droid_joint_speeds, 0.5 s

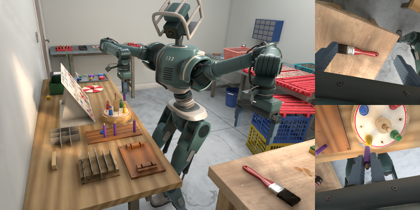R joints 101 35 -89 127 -79 90 -83, 319 -88 183, 0 0 -100, -8 -100 0, 13. L joints 40 125 -47 81 -64 93 147, 197 670 285, 0 0 -100, 0 -100 0, 110. Torso joints 410. Base. Camera 776 1058 642, -47 -79 -40, -87 50 3

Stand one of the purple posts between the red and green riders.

[-0.11, 0.62, -0.10, 0.06, -0.18, 0.01, -0.56, 1.00, 0.00, 0.00, -0.01, 0.00, 0.00, 0.00, 0.00, 0.00, 0.002, 0.000, 0.000, 0.000]
